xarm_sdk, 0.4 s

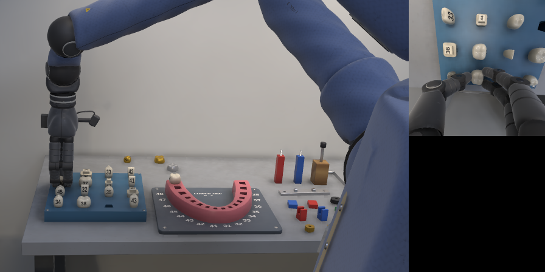R 824 -495 851, 1 -1 -100, -44 90 -1, 20, tips 0 -22 176, 15 20 178, -15 21 178. Base. Camera 94 777 1420, 27 -92 -30, -95 -31 7
arm.set_servo_cartesian([824.1, -494.8, 851.4, -179.4, 0.2, -153.8])
arm.set_gripper_position(112)
arm.move_thumb(0.0, -21.9, 176.4)
arm.move_index(15.2, 20.4, 177.6)
arm.move_middle(-15.2, 21.0, 178.1)
base.move(0.0, 0.0, 0.0)

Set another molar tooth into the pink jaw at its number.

arm.set_servo_cartesian([823.8, -495.1, 868.1, -179.4, 0.2, -153.8])
arm.set_gripper_position(31)
arm.move_thumb(0.0, -14.9, 174.4)
arm.move_index(15.2, 16.9, 176.4)
arm.move_middle(-15.2, 15.1, 176.2)
base.move(-0.1, 0.0, 0.0)
